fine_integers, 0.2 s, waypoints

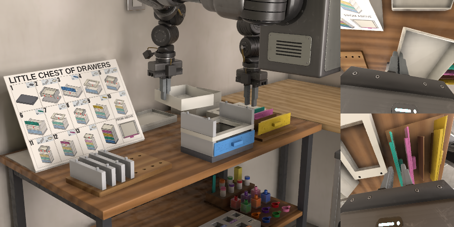R 448 -273 871, 0 0 -100, -100 6 0, 21. L 579 50 934, 1 0 -100, -24 -97 0, 2. Camera -587 1286 1361, 65 -71 -28, -74 -68 0
44837,-27322,87072,21555,-22818,-16,2083,57891,5009,93426,-31175,3828,-190,179

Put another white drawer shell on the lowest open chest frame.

44804,-27327,87096,21555,-22822,-6,2083,55985,7048,96533,-30786,6272,29,0
